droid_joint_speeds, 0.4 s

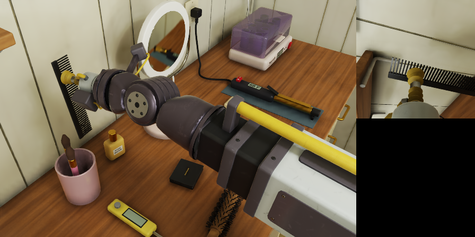R joints -43 95 27 25 20 -14 39, 562 507 314, 66 74 -14, 29 -43 -86, 0. Torso joints 554. Camera 24 391 653, 75 -12 -65, -16 -99 0

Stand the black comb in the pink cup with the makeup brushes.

[-0.07, -0.10, 0.010, 0.010, 0.02, 0.41, 0.00, 1.00, 0.000]
